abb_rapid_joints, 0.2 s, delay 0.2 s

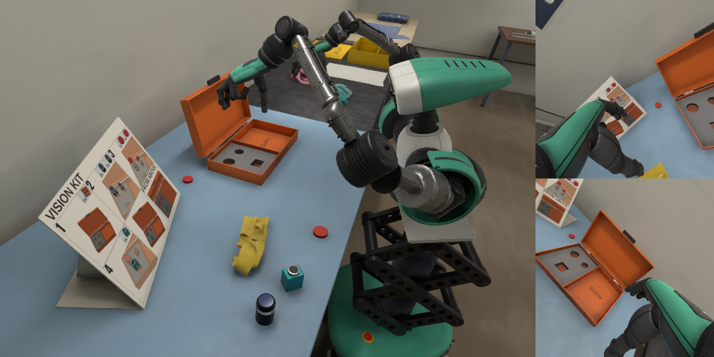R joints 24 115 31 113 110 -82 34, 446 -308 1130, 0 0 -100, 100 0 0, 96, tips 15 -12 123, 21 106 124, 4 106 125, -13 107 122, -28 104 102. L joints 138 31 -79 73 83 -97 41, 602 142 1183, 0 0 -100, -100 -1 0, 85, tips 15 4 124, 24 -94 126, 6 -98 125, -10 -40 66, -21 -39 60. Torso joints 139. Base. Camera 439 984 1555, 9 -82 -57, -99 -15 6
T_ROB_R: MoveAbsJ [24.2,114.9,30.7,112.8,110.3,-81.8,33.7], vmax, fine, tool0;
T_ROB_R: g_MoveTo 96.0;
T_ROB_R: Set_thumb [14.9,-12.0,123.1];
T_ROB_R: Set_index [21.1,105.6,124.2];
T_ROB_R: Set_middle [3.9,106.3,125.3];
T_ROB_R: Set_ring [-12.6,106.7,121.6];
T_ROB_R: Set_little [-28.2,104.3,102.2];
T_ROB_L: MoveAbsJ [137.8,31.3,-79.2,73.1,83.3,-97.1,41.5], vmax, fine, tool0;
T_ROB_L: g_MoveTo 85.4;
T_ROB_L: Set_thumb [15.3,4.4,124.3];
T_ROB_L: Set_index [23.7,-93.8,125.7];
T_ROB_L: Set_middle [5.9,-98.0,125.3];
T_ROB_L: Set_ring [-10.2,-40.2,65.8];
T_ROB_L: Set_little [-21.3,-39.4,60.3];
Set_torso [139.5];
Set_base [0.0,0.0,0.0];

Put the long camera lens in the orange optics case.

T_ROB_R: MoveAbsJ [24.3,114.8,30.6,112.8,110.2,-81.8,33.7], vmax, fine, tool0;
T_ROB_L: MoveAbsJ [135.2,48.3,-79.3,89.3,83.4,-96.7,43.6], vmax, fine, tool0;
T_ROB_L: g_MoveTo 66.7;
T_ROB_L: Set_thumb [15.1,-6.0,124.3];
T_ROB_L: Set_index [23.7,-85.9,125.3];
T_ROB_L: Set_middle [5.9,-88.9,125.3];
T_ROB_L: Set_ring [-10.2,-40.2,65.7];
T_ROB_L: Set_little [-20.9,-39.4,60.1];
